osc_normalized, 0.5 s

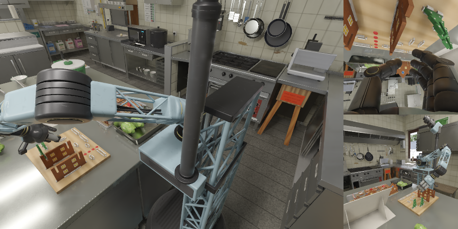R 625 410 163, 28 -57 -77, 94 34 8, 22, tips 0 -9 174, 30 37 178, 0 36 178, -30 37 178. Base. Camera -263 559 794, 51 -64 -57, -77 -64 3

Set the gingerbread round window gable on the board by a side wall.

[0.304, -0.413, 0.022, 0.117, 0.194, 0.530, 0.72, 0.000, 0.000, 0.000, 0.000, 0.000, 0.000, 0.000, 0.000, 0.000, 0.000, 0.000, 0.000, 0.000, 0.000, 0.000]
